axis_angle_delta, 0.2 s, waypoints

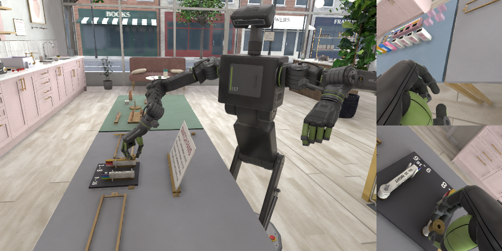R 518 -315 63, 0 1 -100, 80 -60 0, 16, tips 15 32 124, 24 61 125, 6 65 125, -10 43 56, -22 42 51. L 429 371 266, 1 0 -100, -98 20 -1, 8, tips 17 -30 107, 18 -64 108, 7 -43 74, -10 -40 66, -22 -39 60. Base. Camera 1218 489 561, -77 -55 -32, -59 81 2

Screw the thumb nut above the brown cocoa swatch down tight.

right position: -0.1 -0.2 0.2; rotation: -0.01 0.00 -1.00 35.1; gripper: 1.2; thumb: 0.0 0.0 -0.1; index: 0.0 0.1 0.0; middle: 0.1 0.0 0.0; ring: 0.0 0.0 0.0; little: 0.1 -0.1 0.1
left position: -0.1 -0.1 0.0; rotation: 0.11 -0.01 -0.99 0.2; gripper: 0.8; thumb: 0.0 0.0 0.0; index: 0.0 0.0 0.0; middle: 0.0 0.0 0.0; ring: 0.0 0.0 0.0; little: 0.1 0.0 0.0
base: 0.0 0.0 -0.1
